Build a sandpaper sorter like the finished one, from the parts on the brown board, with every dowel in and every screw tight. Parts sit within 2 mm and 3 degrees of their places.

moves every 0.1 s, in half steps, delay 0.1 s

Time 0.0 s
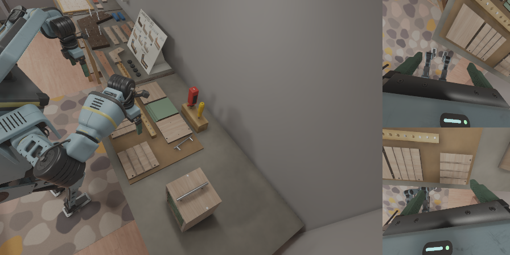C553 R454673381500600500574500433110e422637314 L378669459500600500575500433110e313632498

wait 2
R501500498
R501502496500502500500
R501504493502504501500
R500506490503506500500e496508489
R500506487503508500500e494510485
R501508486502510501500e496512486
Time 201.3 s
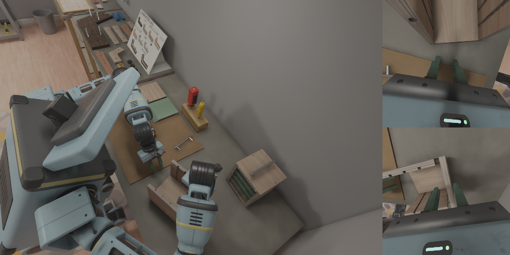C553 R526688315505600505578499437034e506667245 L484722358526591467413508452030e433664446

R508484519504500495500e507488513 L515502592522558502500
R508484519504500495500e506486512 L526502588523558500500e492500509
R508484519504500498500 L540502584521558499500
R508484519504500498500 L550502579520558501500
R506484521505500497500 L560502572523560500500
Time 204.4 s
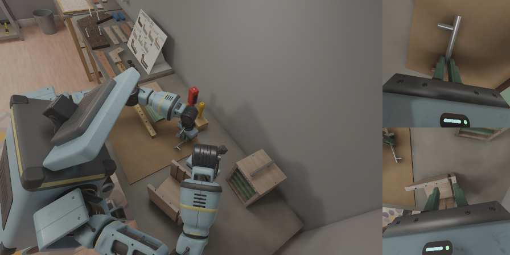C553 R530678328511598513577500437034e509660253 L518731403501600500432501573011e444671427

R497500503503500503511 L497440500500496500500e497462500
R488500518516504513500 L487442497500476500500e490464512
R478498534529510521500 L474448494499454502500e483468525
R473498540535512526500 L467450494499446502500e479466529
R472496541539512529500 L467448494499446502500e479466526
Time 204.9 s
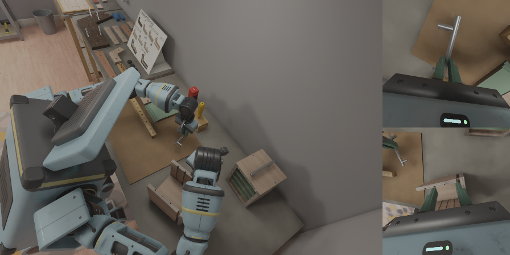C553 R527678332502596527574517434045e509661252 L515716403501600500417501556011e442662430

R472496541539512529500 L467450494499444502500e482468522
R473494540537512527500 L468450495500444500500e482464519
R474494541537512527500 L467450494500444500500e479466519
R474492541539512529500 L467450494499444502500e480464515
R476494540539512529500 L467450494499444502500
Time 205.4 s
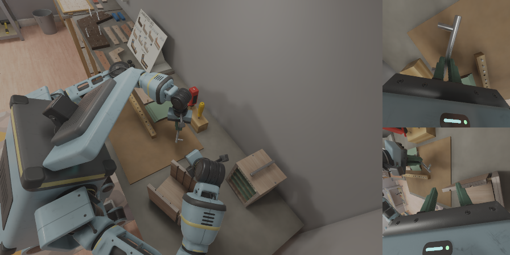C553 R519676345482576563554561442045e506668245 L504701401501600500400501501011e436651437

R477492538537512527500 L469450493500446500500
R477490538537512527500 L469450493497446500500
R476490540538512526500 L468448495497444500500e477462510
R477490538540512527500 L467450494499444502500e478460505
R477490535539512529500 L467450494500444500500e475460505
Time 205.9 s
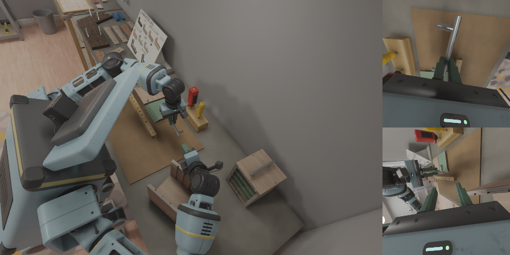C553 R514674355476547585532586461045e503674240 L497688400501600499410500456011e431643440

R479488535539512529500 L468450492500444500500
R480488538539512529500 L468450495499444502500
R481488536537512527500 L468450495499444502500
R483488530534512525500 L471452495500448500500
R491492518523508516500 L480470496500468500500
